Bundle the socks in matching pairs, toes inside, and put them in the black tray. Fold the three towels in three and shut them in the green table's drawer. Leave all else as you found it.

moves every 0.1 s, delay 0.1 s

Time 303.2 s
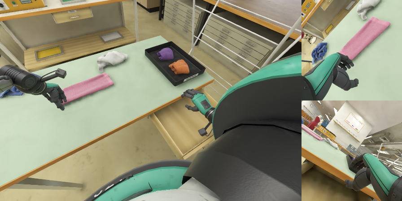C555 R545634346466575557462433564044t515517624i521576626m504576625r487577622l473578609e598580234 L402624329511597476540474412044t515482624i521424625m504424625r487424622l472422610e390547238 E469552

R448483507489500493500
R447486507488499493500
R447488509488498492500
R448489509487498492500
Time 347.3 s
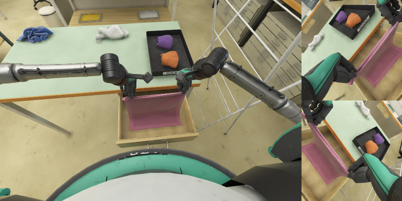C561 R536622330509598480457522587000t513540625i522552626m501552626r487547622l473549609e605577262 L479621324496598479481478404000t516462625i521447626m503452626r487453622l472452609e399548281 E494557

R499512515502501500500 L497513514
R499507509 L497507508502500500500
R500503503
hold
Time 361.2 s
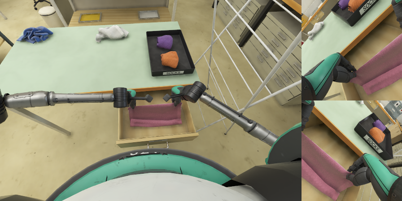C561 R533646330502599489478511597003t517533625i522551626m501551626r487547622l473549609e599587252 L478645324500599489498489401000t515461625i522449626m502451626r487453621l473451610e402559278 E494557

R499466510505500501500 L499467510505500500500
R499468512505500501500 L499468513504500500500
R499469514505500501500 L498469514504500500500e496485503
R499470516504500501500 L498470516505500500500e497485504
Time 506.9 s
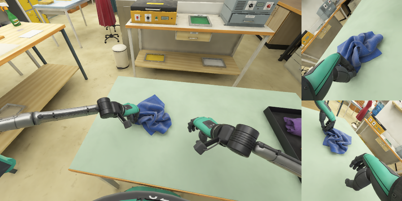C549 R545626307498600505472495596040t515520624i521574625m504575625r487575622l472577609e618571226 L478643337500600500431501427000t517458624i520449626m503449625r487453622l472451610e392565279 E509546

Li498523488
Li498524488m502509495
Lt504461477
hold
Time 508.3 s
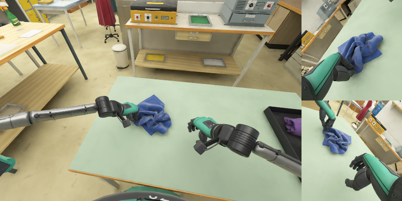C549 R545626307498600505472495596040t515520624i521574625m504575625r487575622l472577609e618571226 L477640336500600500431500427000t515451622i522447627m504456622r487453622l472451610e391563278 E509546

L495490495
L494491495
L494492495
L496495497
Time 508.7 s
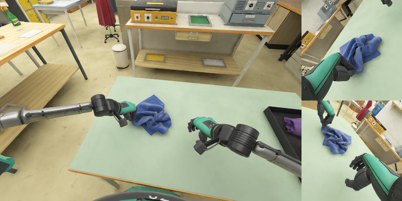C549 R545626307498600505472495596040t515520624i521574625m504575625r487575622l472577609e618571226 L474636334500600500431500427000t515451622i522447627m504456622r487453622l472451610e388560276 E509546

L498498498
hold
hold
L501502500
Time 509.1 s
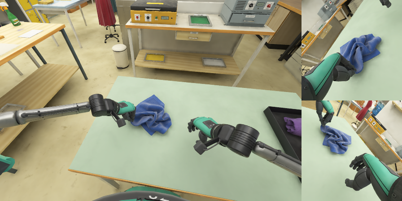C549 R545626307498600505472495596040t515520624i521574625m504575625r487575622l472577609e618571226 L474636333500600500431500427000t515451622i522447627m504456622r487453622l472451610e387560275 E509546

L501505501
L501507501
L501508501
L501505501
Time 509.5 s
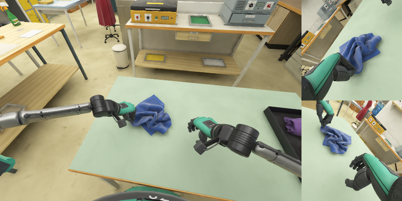C549 R545626307498600505472495596040t515520624i521574625m504575625r487575622l472577609e618571226 L474638334500600500431500427000t515451622i522447627m504456622r487453622l472451610e388561276 E509546

hold
L500500500
hold
Lt506468480i496525488
L501503501t504478487i497519491m500500499r500497500l500496500
L501505501t502499498i499503498m500491502r500492500l499492500
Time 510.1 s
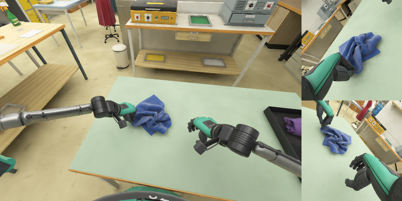C549 R545626307498600505472495596040t515520624i521574625m504575625r487575622l472577609e618571226 L474639334500600500431500427000t515451622i523446627m504456622r487453622l472451610e389562276 E509546

L501505501t500515502i499494499m499487503r500487501l499486501
L501503501t500518502i499490500m499489502r501492500l500492500
Lt500521504i498492499m500489503r500494500l500495499
Lt501515502m501492502l501497499
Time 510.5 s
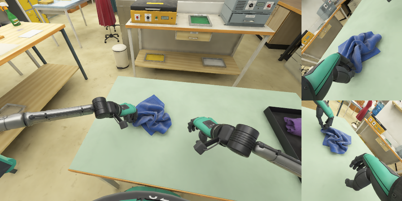C549 R545626307498600505472495596040t515520624i521574625m504575625r487575622l472577609e618571226 L475641334500600500431500427007t515463623i522439626m503445624r488441622l472440610e389562276 E509546

Lt500503500i499501499
Lt500497500i500502500r500499500
Li500503500m500498501
Li500503500
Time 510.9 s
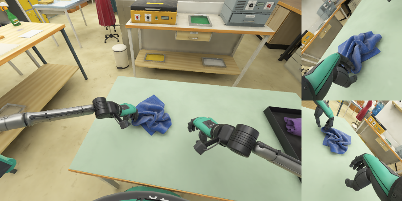C549 R545626307498600505472495596040t515520624i521574625m504575625r487575622l472577609e618571226 L475641334500600500431500427016t515469624i521437626m504440625r487439622l472437609e389562276 E509546

Li500503500m500498501
L500500500t500497500i500505500m500502501r500504500l500503500
L500501501t500494500i500507500m500505500r500506500l500505500
L501502501i500507500m500506500r500506500l500505500
Lt500494499i500508499m500506499r500506500l500505500
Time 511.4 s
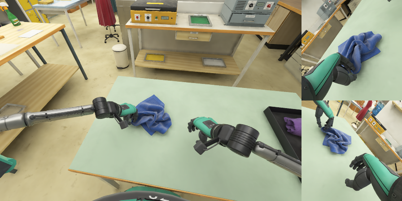C549 R545626307498600505472495596040t515520624i521574625m504575625r487575622l472577609e618571226 L475641335500600500431500427006t515464625i521443626m504443626r487443622l472440609e390563277 E509546

L502501501t500494500i500508499m500506500r500506500l500505500e502498504
Li500508499m500505500r500506500l500505500
L501500501t500494500m500505500r500506499l500505500
Lt500493499i499504498m500503499l501505500
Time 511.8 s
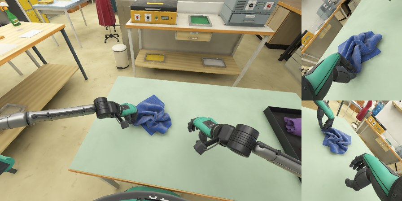C549 R545626307498600505472495596040t515520624i521574625m504575625r487575622l472577609e618571226 L476642335500600500431500427000t515462626i522448626m504449626r487450622l472446609e390562278 E509546

Lt502480493i498510496m500505497
Lt504466484i498517492m501509495
Lt507457475i498522489m501511494l500501500
Lt508462477
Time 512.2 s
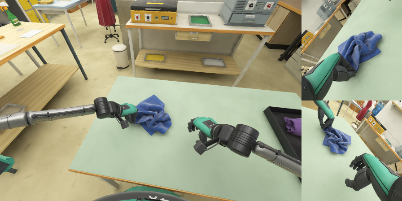C549 R545626307498600505472495596040t515520624i521574625m504575625r487575622l472577609e618571226 L476642335500600500431500427000t513455624i520453625m504452625r487453621l473451609e390562278 E509546

hold
Lm499512493
Li497520489
L500499500
L499495500
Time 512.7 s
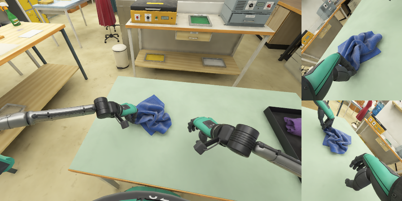C549 R545626307498600505472495596040t515520624i521574625m504575625r487575622l472577609e618571226 L476642335500600500431500427000t513452623i522454624m506450626r487453621l472451609e390562278 E509546

L498490499t507466479
L498487498
L497487497
L496488497
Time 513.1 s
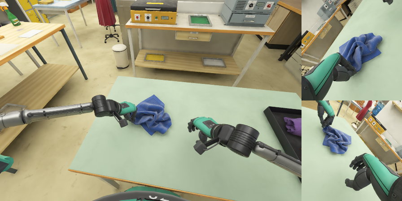C549 R545626307498600505472495596040t515520624i521574625m504575625r487575622l472577609e618571226 L475637334500600500431500427000t513452623i522454624m506450626r487453621l472451609e388560277 E509546

L495489496
L494490495
L493490495
L493491494
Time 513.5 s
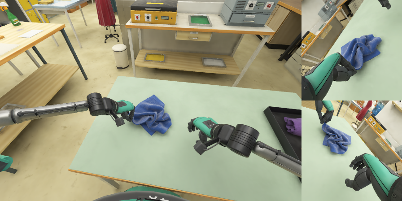C549 R545626307498600505472495596040t515520624i521574625m504575625r487575622l472577609e618571226 L472633332500600500431500427000t513452623i522454624m506450626r487453621l472451609e386557274 E509546

L493492494
L496495496
hold
hold
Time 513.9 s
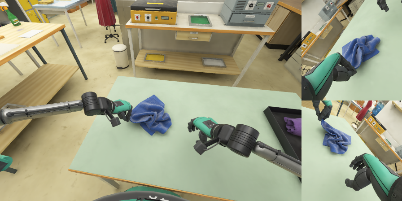C549 R545626307498600505472495596040t515520624i521574625m504575625r487575622l472577609e618571226 L470631331500600500431500427000t513452623i522454624m506450626r487453621l472451609e384555272 E509546

L500500500
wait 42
L496498500
L493496500
L489493500
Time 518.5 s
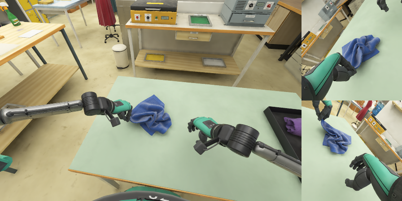C549 R545626307498600505472495596040t515520624i521574625m504575625r487575622l472577609e618571226 L469630331500600500431500427000t513452623i522454624m506450626r487453621l472451609e383554272 E509546

L487492499501501499500
L484492499
L483493498
L482494499500501499500t501505501i500496501m498499499r500496500l500496500
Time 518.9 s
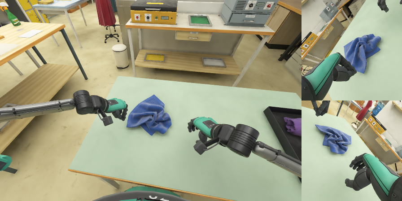C549 R545626307498600505472495596040t515520624i521574625m504575625r487575622l472577609e618571226 L464627331501600501431501428000t513452623i522454624m506450626r487453621l472451609e380550267 E509546

L481495499i500495502m498499500
L480497498501501500500t501500499i500499500
L480497497501501500500t501497498m499501500
L480498497t501500499i501500500m499500500
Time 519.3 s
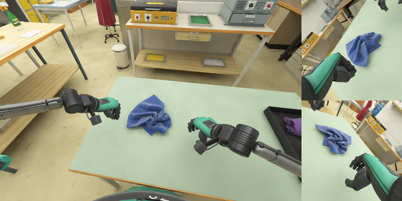C549 R545626307498600505472495596040t515520624i521574625m504575625r487575622l472577609e618571226 L457626330501600502430502429000t513455623i522450626m504449626r487450621l472447609e377547263 E509546

L481498498500501499500t501499499
L481499498
L480499498t501499500
L482499497500501500500
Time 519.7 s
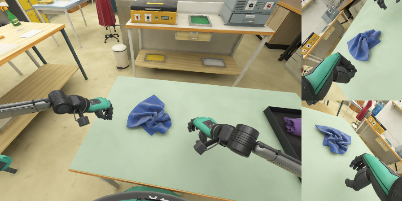C549 R545626307498600505472495596040t515520624i521574625m504575625r487575622l472577609e618571226 L448625329502600502429503430000t513455622i523450626m503449626r487450621l472447609e375541257 E509546

L484499497
L487499498
L490499499
L494500499
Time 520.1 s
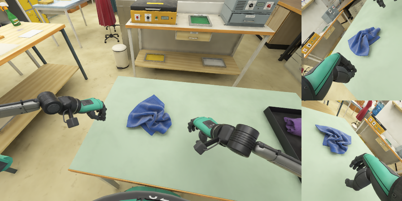C549 R545626307498600505472495596040t515520624i521574625m504575625r487575622l472577609e618571226 L442625328502600502428503431000t513455622i523449626m503449626r487450621l472447609e374539254 E509546

L498500500
hold
hold
L507500502t500502500i500498501m501498500r500497501l500498500
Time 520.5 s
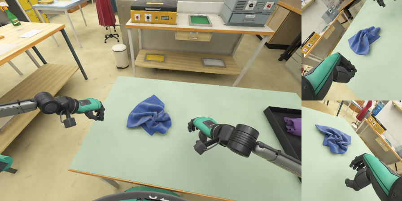C549 R545626307498600505472495596040t515520624i521574625m504575625r487575622l472577609e618571226 L441625328502600502428503431000t513455622i523449626m503449626r487450621l472447609e373539253 E509546

L514500505500499500500t500513501i501488502m500489501r500488501l499491501
L522501507500497500500t500525502i501478502m499478502r500483501l499479501
L526502509500496500500t500526501i500477500m500478501r501481500l499479500
L530503509500496500500t501518500m501485499l501485499
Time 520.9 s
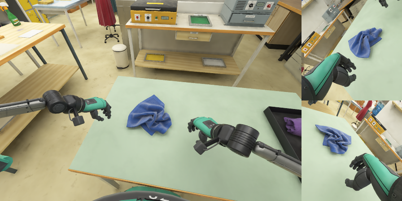C549 R545626307498600505472495596040t515520624i521574625m504575625r487575622l472577609e618571226 L449625331503600502430503428031t513476624i524430628m502429628r487433622l471429610e375543259 E509546

L532504509500495501500i498493498r500490499l501493499
L534506509500495501500t501502500l501497499
L534508508500495501500e516520525
L533510507500496500500e517519524
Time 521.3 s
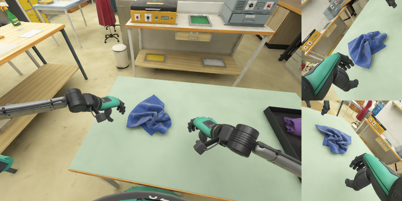C549 R545626307498600505472495596040t515520624i521574625m504575625r487575622l472577609e618571226 L462628334501600502436502424046t514484624i522423626m503423626r487423621l472422609e381551268 E509546

L532512506500498500500t501499500i499501499m501501499e518519522
L527517504
L521519502i499500500
L512520500
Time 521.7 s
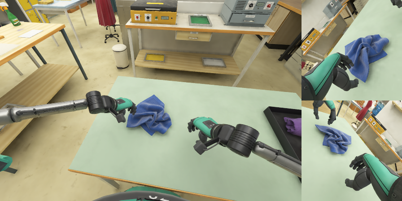C549 R545626307498600505472495596040t515520624i521574625m504575625r487575622l472577609e618571226 L474634336501600501437502422044t515483624i521424625m504424625r487423621l472421609e388559276 E509546

L505518499
L501515499
L500512500
L500510500
